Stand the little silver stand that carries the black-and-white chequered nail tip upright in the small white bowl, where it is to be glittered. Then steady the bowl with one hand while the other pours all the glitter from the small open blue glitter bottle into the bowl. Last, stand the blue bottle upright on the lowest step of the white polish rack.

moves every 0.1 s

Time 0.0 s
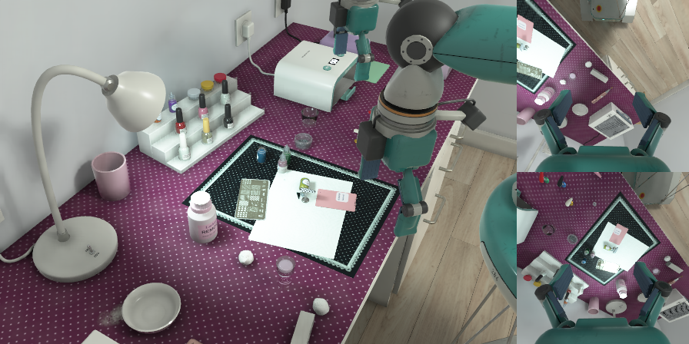C540 R545620476500600500526500403096e615547469 L541614373500600500526500403096e608558346

R501499500500500500494 L501499500
R500504498500501502500
R498512495500504505482
R495523491500507509500
R493534486500509513481
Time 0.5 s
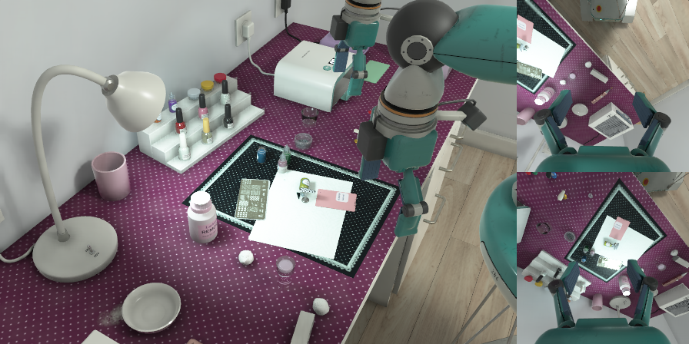C540 R543626474493600500520502402078e616547469 L541614373500600500526500403096e608558346

R492541484501511516500
R491544483501513518483
R492540483500511517500
R494532486500509514493
R495523489500507510500
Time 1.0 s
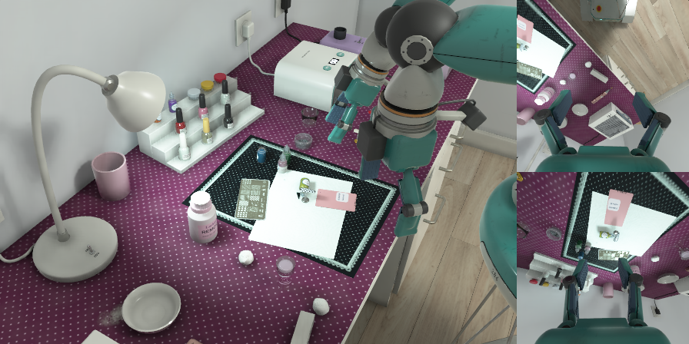C540 R539650465463593506497505400051e614547469 L541614373500600500526500403096e608558346

R496518491500505508496
R497515493500504507500
R498513494500504506496
R498513495500504506500
R497513495500504506495
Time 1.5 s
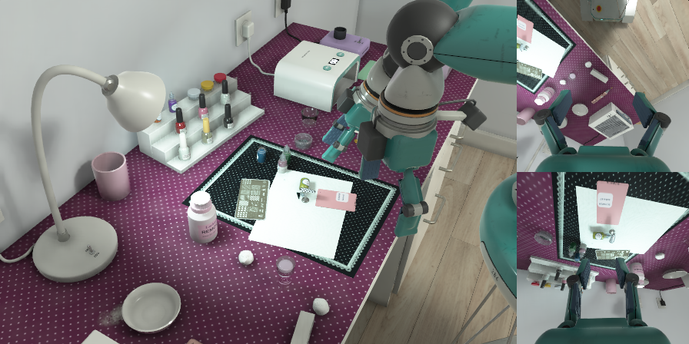C540 R537659461453588509489504401041e607550469 L541614373500600500526500403096e608558346

R497514495500505506500
R496515494500505507492
R496518492500506508500
R495522490500507510492
R494522490500506510500
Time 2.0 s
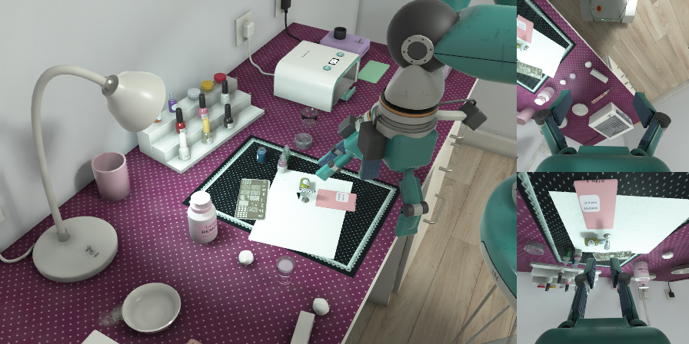C540 R535670457442580515478502402024e594556468 L541614373500600500526500403096e608558346

R495518492499505508500
R498510495499504505500
R500503498
hold
hold
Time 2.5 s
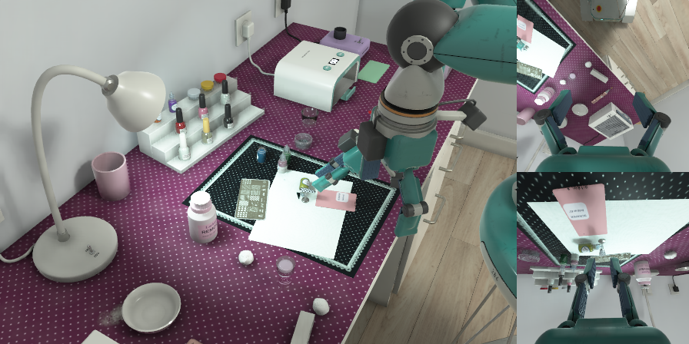C540 R534674455438577517474500404024e585562466 L541614373500600500526500403096e608558346

hold
hold
hold
R501497500
hold
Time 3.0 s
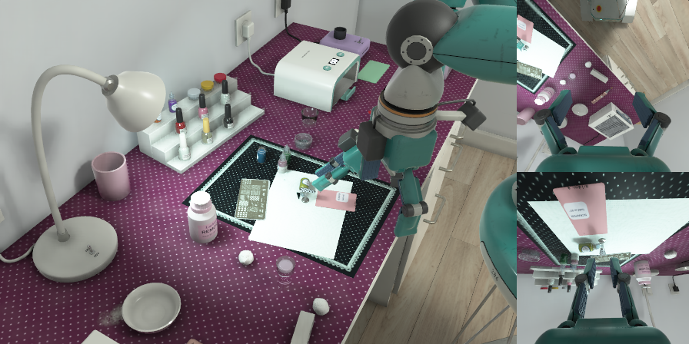C540 R534674455438577517474500404024e585562466 L541614373500600500526500403096e608558346

hold
hold
R496504502
R491510503500499500500
R488514504
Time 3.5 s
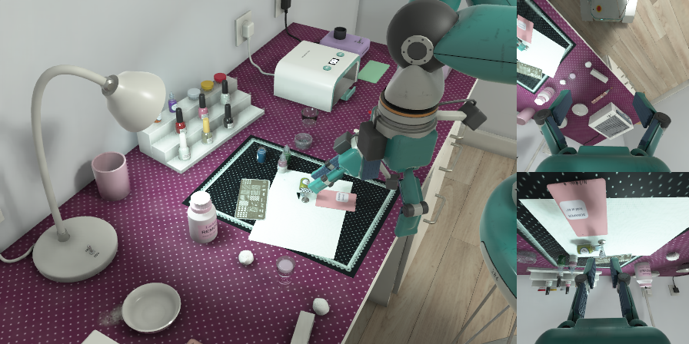C540 R531677456438577516474500403024e583564467 L541614373500600500526500403096e608558346

R488515504500499500500
R490513503
R492510503500499501487
R495505502
R499501500500500500500
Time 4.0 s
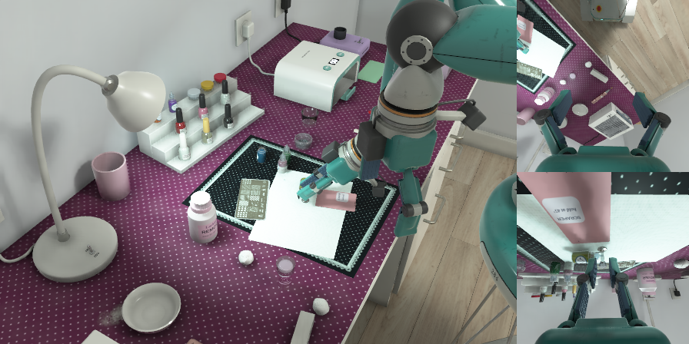C540 R527683457437577516476500403015e577570468 L541614373500600500526500403096e608558346

hold
R501498500500500500497
hold
R501498500500500500497
R504495497
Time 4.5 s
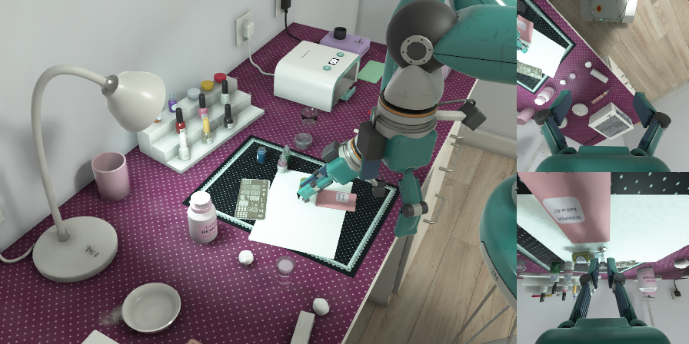C540 R527683457438577516476500403013e577570468 L541614373500600500526500403096e608558346

R505491494
R502482491500499500500
R495476488500498500500
R482478479500496500500
R469483470500494500500
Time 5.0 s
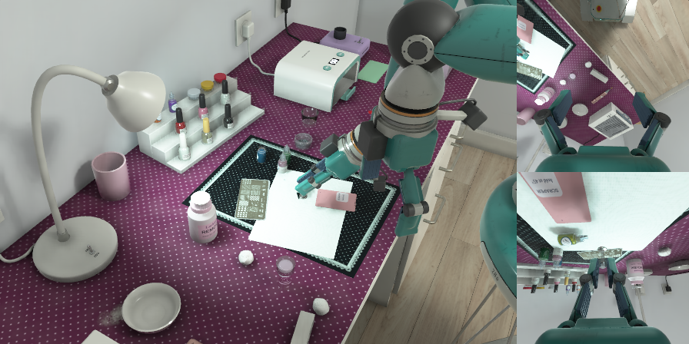C540 R523673449437577513480500402013e582564464 L542614373500600500526500403096e608558346

R461487464500493500500
R458488461500492500500
R458489460500491500500
R457490460500491500500
R457492460500491501500
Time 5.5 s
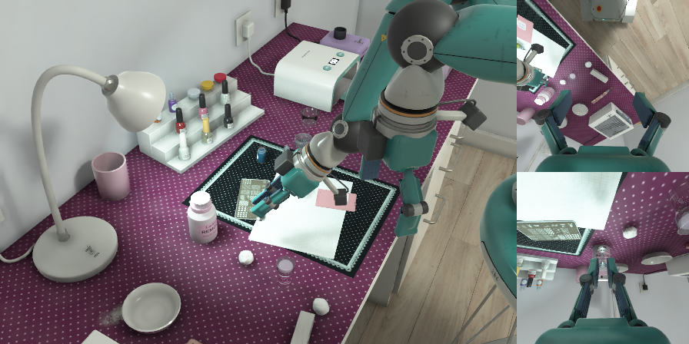C540 R499668426436577503495501400013e575567452 L541614373500600500526500403096e608558346

R457494460499491501500
R456496460499492500500
R456498460500492500500
R457501461500491501500
R458503462500491501500
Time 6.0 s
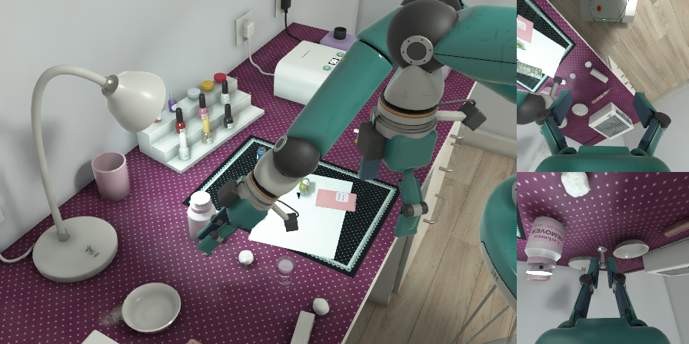C540 R476668404436577493511500401013e565579438 L541614373500600500526500403096e608558346

R460505465500492501500
R461506466500493501500
R465507470500493500500
R470507474500494500500
R478506481500496501500
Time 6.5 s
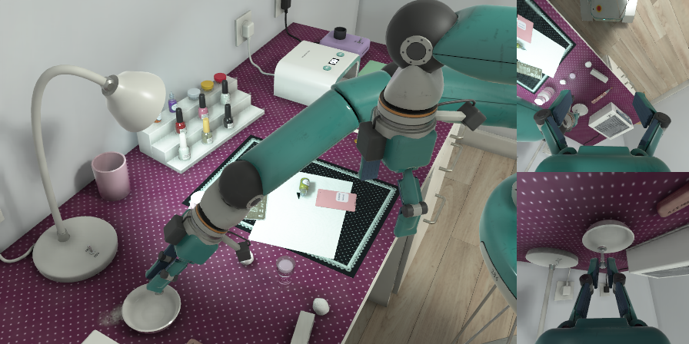C540 R457672386438577485524500403013e556602424 L541614373500600500526500403096e608558346

R486504488500497501500
R493501495
hold
hold
R501499501
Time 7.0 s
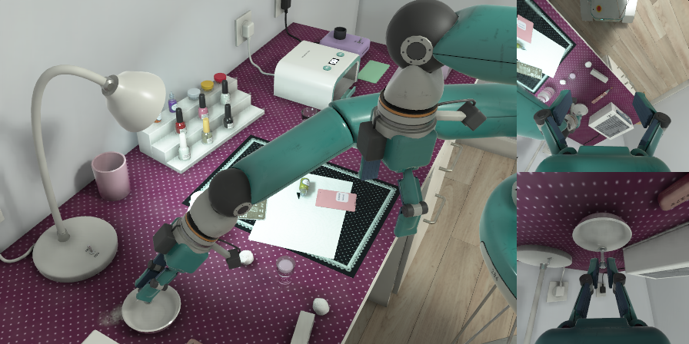C540 R455672384438576483526500403013e555610420 L541614373500600500526500403096e608558346

R501501501
R501510500
R500519500
R500519500
R500514500
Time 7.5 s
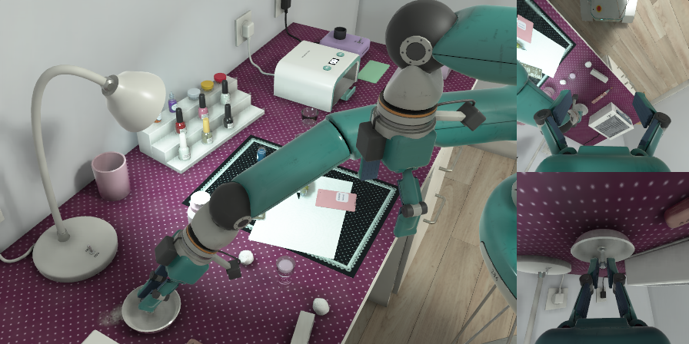C540 R454680384438577483525500403013e555615419 L541614373500600500526500403096e608558346

R501507500
R501501500500500500511
hold
hold
hold
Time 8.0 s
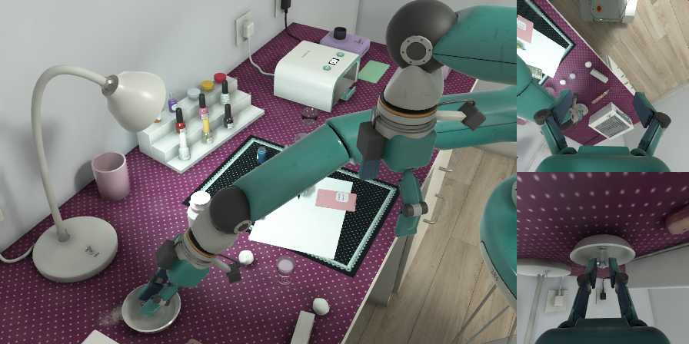C540 R454682384438577483525500403024e555617419 L541614373500600500526500403096e608558346

hold
hold
hold
hold
R503490501
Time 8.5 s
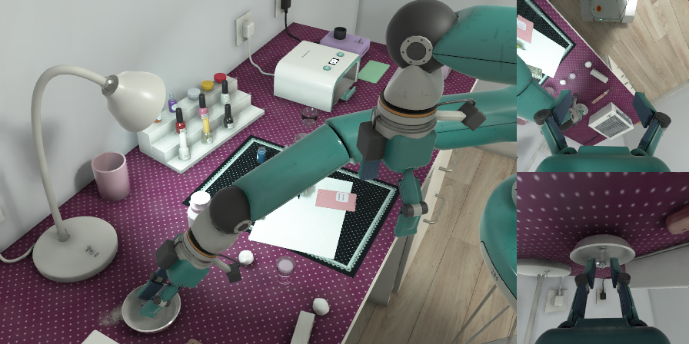C540 R455681384438577484525500403024e555617419 L541614373500600500526500403096e608558346

R506481502
R510473503497505498500
R513471504493511496500
R513479505489517493500
R512493505486523490500
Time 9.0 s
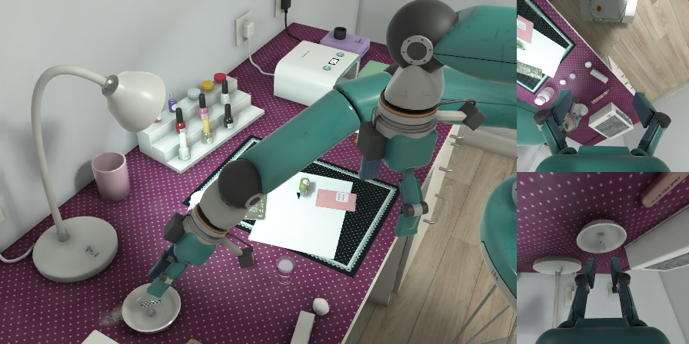C540 R460670386441579486505486401024e557602423 L541614373500600500526500403096e608558346

R510502505484526489500
R509504504483526490497
R509505505483526490497
R509505505484526490500
R509505504484526490500
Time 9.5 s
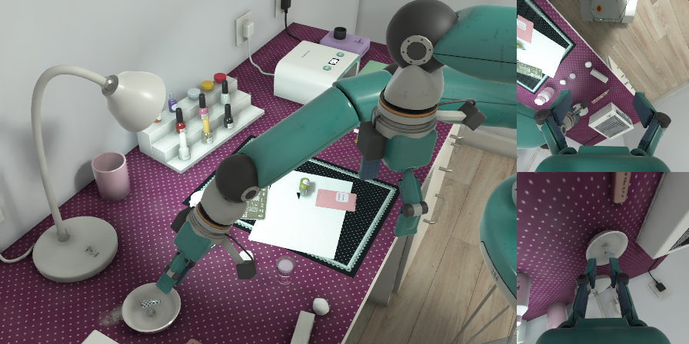C540 R465673388451586487453462420021e556602423 L541614373500600500526500403096e608558346

R509506504483526490500
R509505505484525490500
R509504504485523491500
R507503502488518493500
R504502502492513495500
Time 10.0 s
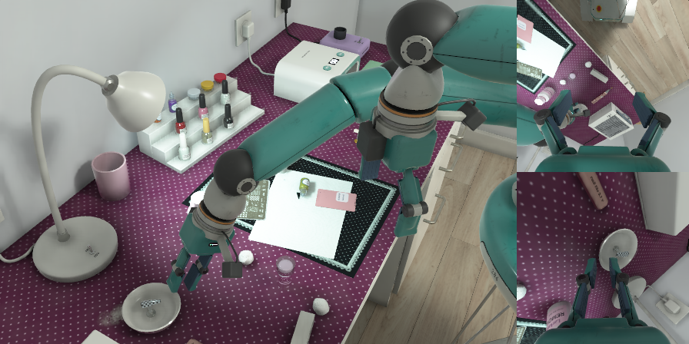C540 R469676390459590482421456458021e556602426 L541614373500600500526500403096e608558346

R502500502496507497500
hold
hold
hold
R497507498
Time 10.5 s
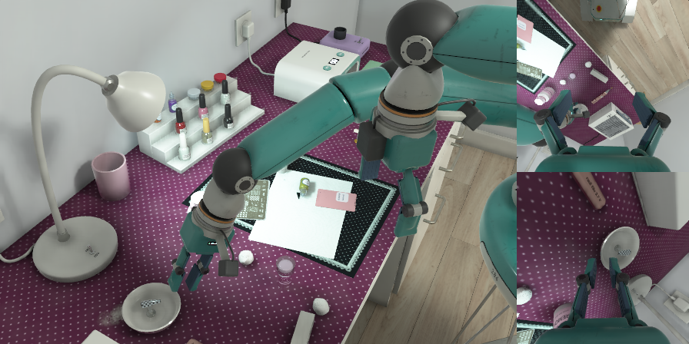C540 R469677390460590482418456462021e556602426 L541614373500600500526500403096e608558346

R494515497
R493518497
R493515497500500500479
R497508498
hold
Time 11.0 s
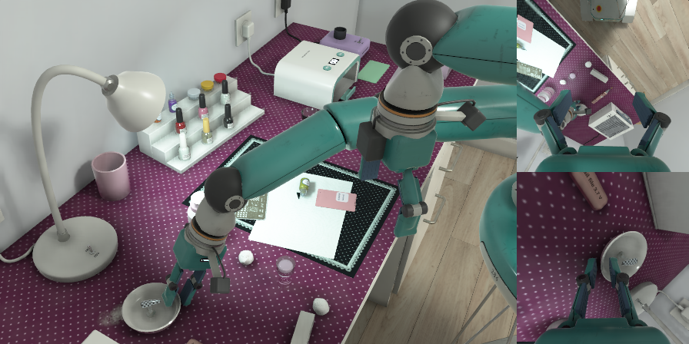C540 R466685389461590482418457462018e554614423 L541614373500600500526500403096e608558346

R500498500
hold
hold
hold
hold
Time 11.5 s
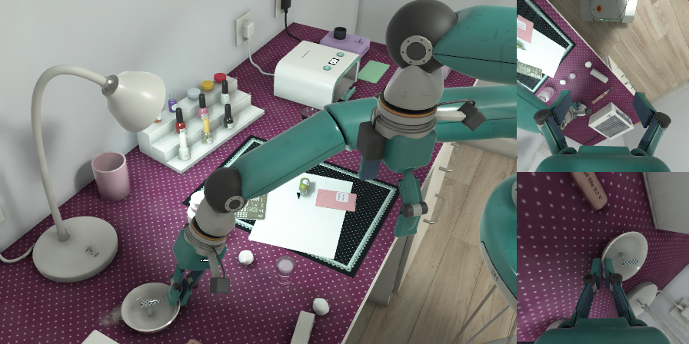C540 R466685389461590482418457462005e554614423 L541614373500600500526500403096e608558346

hold
hold
R500496500
R500488500
R501478501500499501500
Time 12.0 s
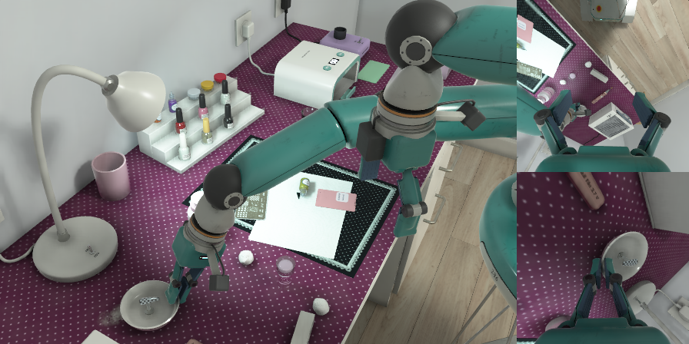C540 R465682389461590482418457462005e554613423 L541614373500600500526500403096e608558346

R506466503500497501500
R512460506500493500500
R524463512500486499500
R536471519501480499500
R546477525501474499500
